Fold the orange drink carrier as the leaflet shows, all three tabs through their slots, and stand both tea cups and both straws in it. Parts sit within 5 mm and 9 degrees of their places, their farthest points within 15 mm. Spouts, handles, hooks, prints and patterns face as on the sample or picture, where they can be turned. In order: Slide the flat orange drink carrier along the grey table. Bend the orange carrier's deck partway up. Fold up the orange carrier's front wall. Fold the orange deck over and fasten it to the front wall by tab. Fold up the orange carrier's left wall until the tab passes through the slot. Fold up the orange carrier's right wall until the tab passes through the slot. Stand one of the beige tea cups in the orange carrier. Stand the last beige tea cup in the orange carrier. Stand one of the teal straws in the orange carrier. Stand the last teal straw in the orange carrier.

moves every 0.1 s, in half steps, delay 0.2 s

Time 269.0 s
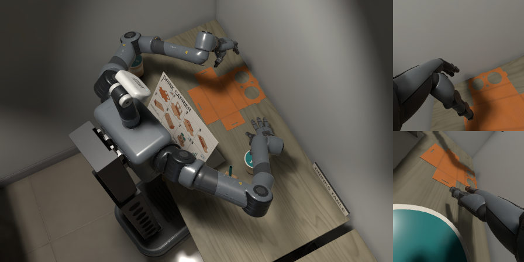C566 R555943436502600501475500597048t571587586i534646593m506657597r478647593e543847335 L520887510500600501424501434096t517513622i529394623m506393625r482393621e417870516

R443486564505468504500e515504560
R451488551505474504500e509500547
R462490536505480504500e507496538
R475494523502488501500e504500527
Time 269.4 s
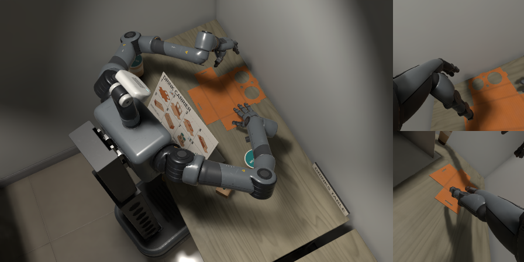C566 R541941452498600504449495586048t571587586i534646593m506657597r478647593e548849351 L520888511500600501424501434096t517513622i529394623m506393625r482393621e417870516

R487496512502494501500e501504511
Re500500506
R500502497500500500500
hold
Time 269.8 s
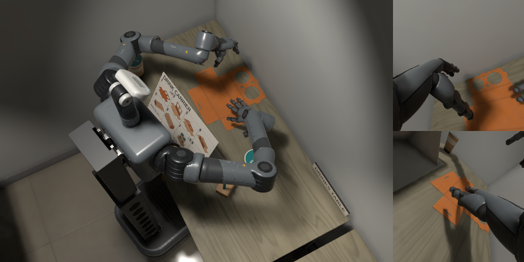C566 R536940456496600506442493581048t571587586i534646593m506657597r478647593e549849357 L520888511500600501424501434096t517513622i529394623m506393625r482393621e417869516

R500500500
R500506500
R500524500
R500544500
R501556498
